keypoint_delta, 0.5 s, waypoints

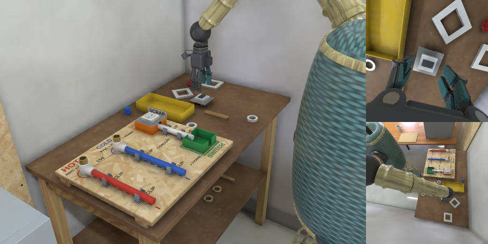R 59 642 1435, 1 100 0, 57 0 82, 68. Base. Camera 739, -2 50 87, 100 3 0

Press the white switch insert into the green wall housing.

R503516501499500501497500503 B500500500
